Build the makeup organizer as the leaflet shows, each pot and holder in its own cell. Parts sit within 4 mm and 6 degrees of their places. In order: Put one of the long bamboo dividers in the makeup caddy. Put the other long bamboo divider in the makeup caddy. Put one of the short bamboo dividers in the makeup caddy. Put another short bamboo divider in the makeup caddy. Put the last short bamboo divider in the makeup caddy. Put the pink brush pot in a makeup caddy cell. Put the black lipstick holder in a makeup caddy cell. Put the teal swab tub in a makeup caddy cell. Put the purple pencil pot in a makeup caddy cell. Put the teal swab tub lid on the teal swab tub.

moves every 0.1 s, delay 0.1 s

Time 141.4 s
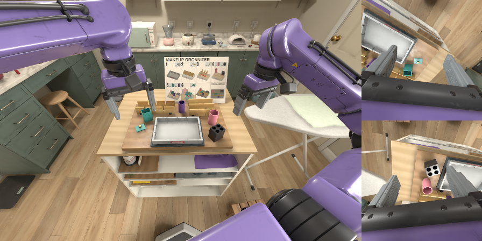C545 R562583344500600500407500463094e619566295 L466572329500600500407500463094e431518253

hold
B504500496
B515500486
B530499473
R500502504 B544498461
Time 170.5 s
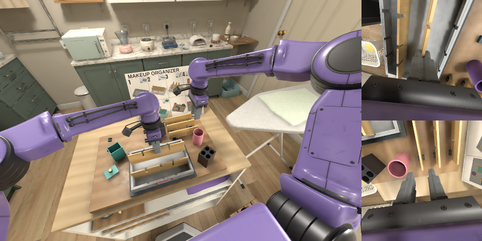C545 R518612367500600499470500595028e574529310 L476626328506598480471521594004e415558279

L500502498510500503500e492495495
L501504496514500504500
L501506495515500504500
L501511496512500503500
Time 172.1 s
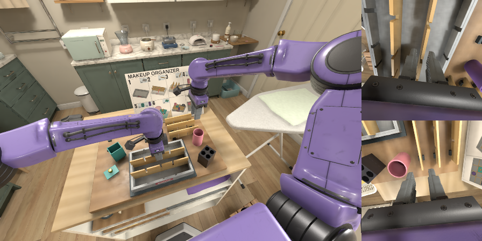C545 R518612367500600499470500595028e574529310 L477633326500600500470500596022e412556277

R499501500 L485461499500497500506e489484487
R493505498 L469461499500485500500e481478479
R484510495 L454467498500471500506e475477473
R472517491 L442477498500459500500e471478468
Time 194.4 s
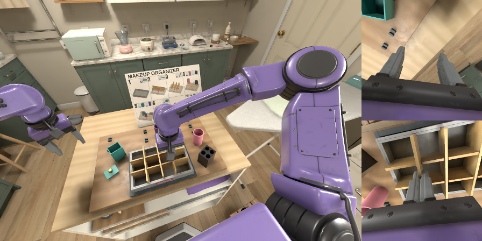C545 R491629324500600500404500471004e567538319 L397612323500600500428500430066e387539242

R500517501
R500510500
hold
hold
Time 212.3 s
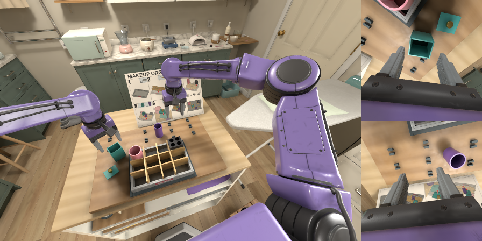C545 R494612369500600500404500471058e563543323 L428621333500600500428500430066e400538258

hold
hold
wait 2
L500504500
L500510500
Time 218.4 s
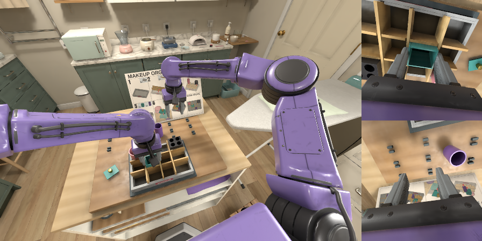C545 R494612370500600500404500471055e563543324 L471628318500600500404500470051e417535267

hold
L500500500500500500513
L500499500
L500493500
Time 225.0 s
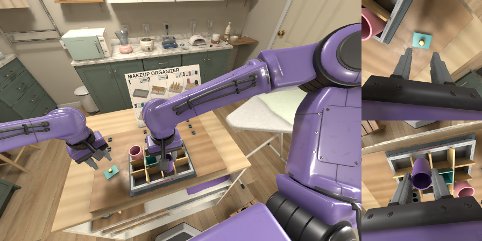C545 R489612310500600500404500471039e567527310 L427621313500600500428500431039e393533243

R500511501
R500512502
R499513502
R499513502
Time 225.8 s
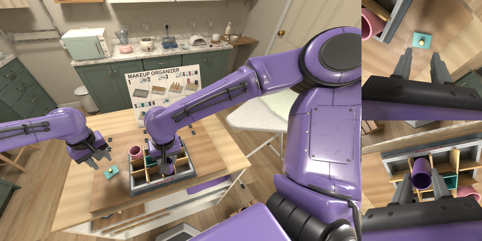C545 R488620311500600500404500471039e564529312 L427621313500600500428500431039e393533243

R501521500e493507507
R500519499e493506506
R500514499e494504504
R500508499e496502502
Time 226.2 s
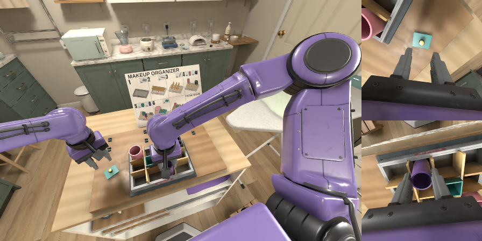C545 R488627311500600500404499471039e562531315 L427621313500600500428500431039e393533243

Re498501501
hold
hold
R500500500500500500513
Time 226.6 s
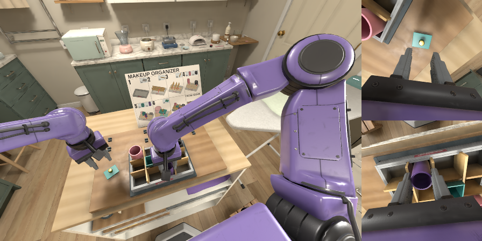C545 R488629311499600500404499471039e561532315 L427621313500600500428500431039e393533243

R500499500500500499500
R500493500
R501484500
R503470501
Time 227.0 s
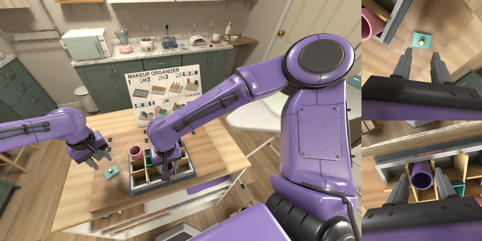C545 R488628311500600500404500471052e561532315 L427621312500600500428500431039e393533243

R508460502e524492488
R521457506e538495486
R536462511e551501486
R549475515e560508485
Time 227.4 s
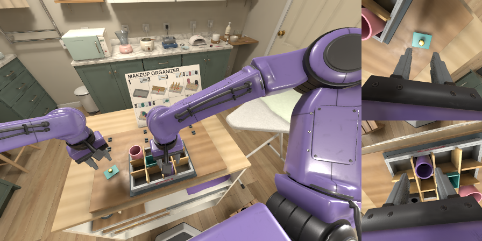C545 R491617311500600500404500471052e568529312 L427621313500600500428500431039e393533243

R558487518e564517485
R561496518e565525485
R562500519e564533484
R558502518e560543487
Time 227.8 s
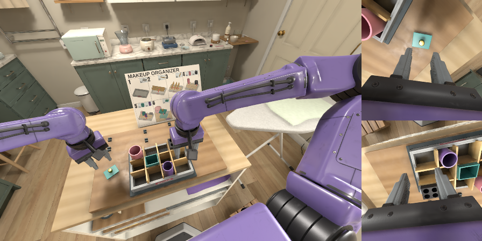C545 R507611317499600500404499471052e588533307 L427621313500600500428500431039e393533243

R552503516e553551490
R541503512e540547493
R529503509e527536495
R516502505
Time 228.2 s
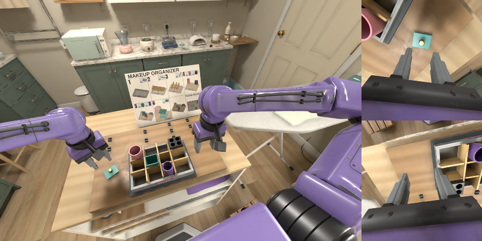C545 R525611322499600500404499471052e606548303 L427621313500600500428500431039e393533243

hold
hold
R501500500
hold
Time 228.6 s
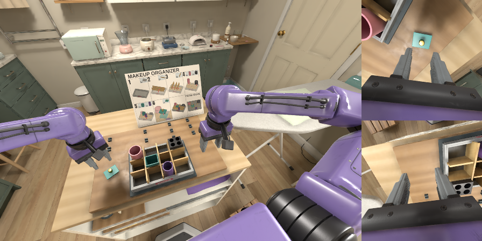C545 R529612323500600500404500471052e610553302 L427621313500600500428500431039e393533243

hold
L500506500
L499514500
L499526499
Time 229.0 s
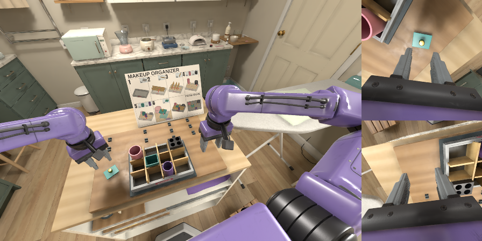C545 R529612323500600500404500471052e610553302 L427621313500600500428500431039e393533243

L500535499
L500540499e498514516
L501539500e497515516
L500533500e498514514
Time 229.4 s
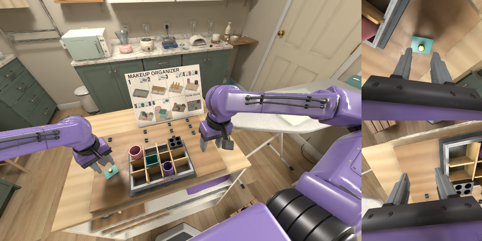C545 R529612323500600500404500471052e610553302 L427631312500600500428500431039e393536247

L500524500e499510510
L500514500
hold
hold
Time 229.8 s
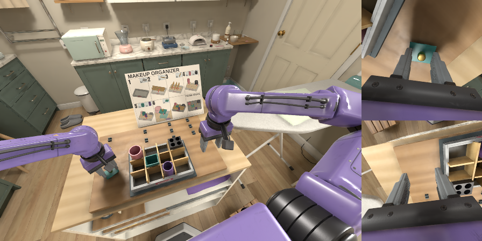C545 R529612323500600500404500471052e610553302 L427640312500600500428500431039e392540251

hold
L500500500500500500461
hold
hold
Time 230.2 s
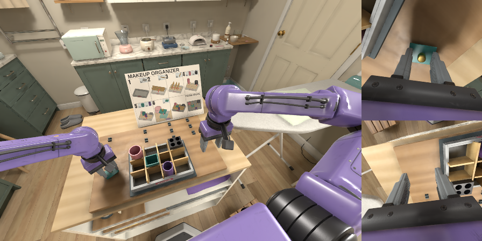C545 R529612323500600500404500471052e610553302 L427641312500600500428500431021e392540251

hold
L500499499
L500493499
L500484500
L501469500
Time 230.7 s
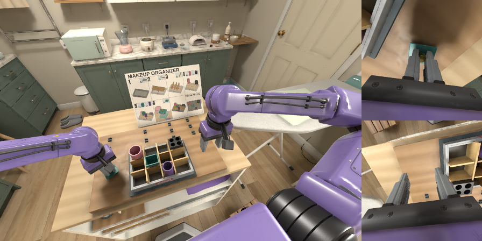C545 R529612323500600500404500471052e610553302 L427640312500600500428500431014e392540251

L503457500e501485483
L510448501e506481484
L519446502499502500500e512480490
L534452504497508501500e521482504
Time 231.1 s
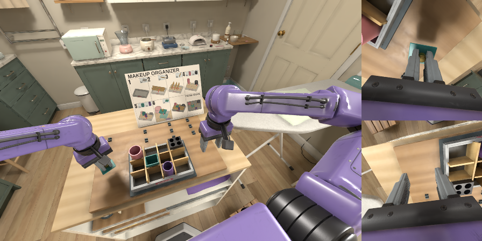C545 R529612323500600500404500471052e610553302 L428626313500600500428500431014e393535246

L547462506494515502500e528486518
L557477507492520502500e534492530
L562487508491522501500e538498537
L564495508491523501500e540503539
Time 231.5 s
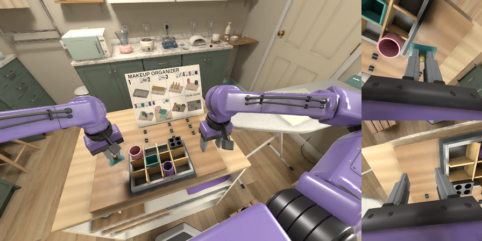C545 R529612323500600500404500471052e610553302 L443615315497600494418495443014e401530250

L564498507492522500500e541507539
L560502506493519500500e540509536
L553506506494515499500
L538510504
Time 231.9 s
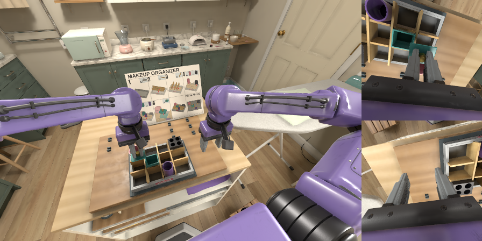C545 R529612323500600500404500471052e610553302 L463614317494599486407489465014e414531262

L524512503
L511509501
L504505500
hold
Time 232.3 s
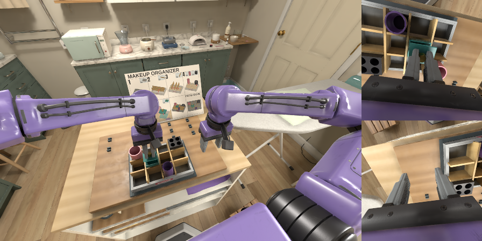C545 R529612323500600500404500471052e610553302 L471617318494598484405489471014e422534268

hold
hold
L499506500
L498510500
L498514500
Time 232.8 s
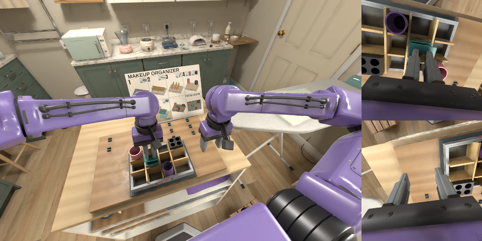C545 R529612323500600500404500471052e610553302 L471618318494598484405490470014e422534268

L499513500
L501509501
L501505501501500501500
L502502503
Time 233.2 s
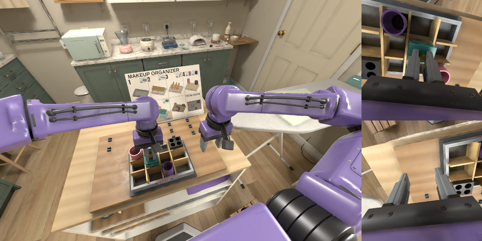C545 R529612323500600500404500471052e610553302 L471622318494598484405489471014e422536270

L501501503501500500500
L501502502504500498500
L500503500507500497500e488499494
L499504498510500496500
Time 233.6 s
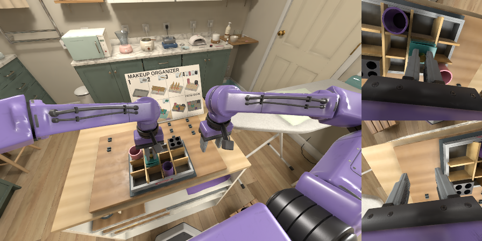C545 R529612323500600500404500471052e610553302 L472623319494599486405490470014e422536270

L499504497512500496500
L499503497510500496500
L499503498507500497500
L500502499504500498500
